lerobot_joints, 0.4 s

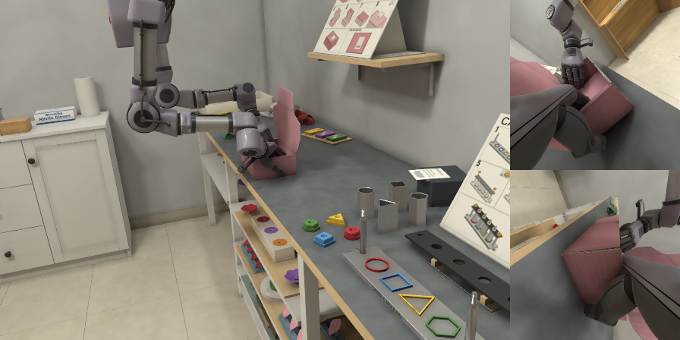R joints -18 -6 100 48 -53 -126, 384 -114 820, 67 4 -74, 2 100 7, 21, tips 15 29 124, 22 65 125, 5 65 125, -12 65 122, -32 66 109. L joints -6 -6 97 36 -85 -94, 359 112 827, 14 -9 -99, 0 100 -9, 27, tips 15 -26 124, 22 -69 125, 5 -68 126, -13 -68 121, -33 -69 109. Torso joints 598. Base. Camera 49 -1466 1318, 17 93 -33, 98 -21 -8
{"right_j1.pos": -17.6, "right_j2.pos": -5.8, "right_j3.pos": 100.3, "right_j4.pos": 48.1, "right_j5.pos": -52.9, "right_j6.pos": -125.6, "right_grip.pos": 22, "right_thumb_x.pos": 15.0, "right_thumb_y.pos": 29.0, "right_thumb_z.pos": 124.2, "right_index_x.pos": 22.1, "right_index_y.pos": 65.4, "right_index_z.pos": 125.4, "right_middle_x.pos": 5.0, "right_middle_y.pos": 64.9, "right_middle_z.pos": 125.1, "right_ring_x.pos": -12.4, "right_ring_y.pos": 64.9, "right_ring_z.pos": 121.7, "right_little_x.pos": -32.0, "right_little_y.pos": 65.7, "right_little_z.pos": 109.4, "left_j1.pos": -5.9, "left_j2.pos": -6.3, "left_j3.pos": 97.2, "left_j4.pos": 36.1, "left_j5.pos": -84.8, "left_j6.pos": -94.5, "left_grip.pos": 28, "left_thumb_x.pos": 14.7, "left_thumb_y.pos": -26.0, "left_thumb_z.pos": 124.0, "left_index_x.pos": 22.4, "left_index_y.pos": -68.5, "left_index_z.pos": 125.5, "left_middle_x.pos": 5.0, "left_middle_y.pos": -68.2, "left_middle_z.pos": 125.7, "left_ring_x.pos": -12.7, "left_ring_y.pos": -68.4, "left_ring_z.pos": 121.4, "left_little_x.pos": -32.7, "left_little_y.pos": -69.2, "left_little_z.pos": 109.4, "t1.pos": 598.4, "forward.pos": 0.0, "left.pos": 0.0, "turn_left.pos": 0.0}

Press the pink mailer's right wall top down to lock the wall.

{"right_j1.pos": -18.1, "right_j2.pos": -4.7, "right_j3.pos": 103.0, "right_j4.pos": 49.2, "right_j5.pos": -55.5, "right_j6.pos": -124.4, "right_grip.pos": 33, "right_thumb_x.pos": 15.0, "right_thumb_y.pos": 23.9, "right_thumb_z.pos": 124.2, "right_index_x.pos": 22.6, "right_index_y.pos": 71.0, "right_index_z.pos": 125.4, "right_middle_x.pos": 5.0, "right_middle_y.pos": 69.8, "right_middle_z.pos": 125.1, "right_ring_x.pos": -12.4, "right_ring_y.pos": 69.9, "right_ring_z.pos": 121.7, "right_little_x.pos": -33.0, "right_little_y.pos": 70.7, "right_little_z.pos": 109.4, "left_j1.pos": -5.9, "left_j2.pos": -6.4, "left_j3.pos": 97.5, "left_j4.pos": 35.9, "left_j5.pos": -85.0, "left_j6.pos": -94.3, "left_grip.pos": 29, "left_thumb_x.pos": 14.7, "left_thumb_y.pos": -26.5, "left_thumb_z.pos": 124.0, "left_index_x.pos": 22.9, "left_index_y.pos": -68.4, "left_index_z.pos": 125.5, "left_middle_x.pos": 5.0, "left_middle_y.pos": -68.3, "left_middle_z.pos": 125.7, "left_ring_x.pos": -12.7, "left_ring_y.pos": -68.5, "left_ring_z.pos": 121.8, "left_little_x.pos": -32.5, "left_little_y.pos": -69.8, "left_little_z.pos": 109.3, "t1.pos": 597.8, "forward.pos": 0.0, "left.pos": -0.1, "turn_left.pos": 0.0}
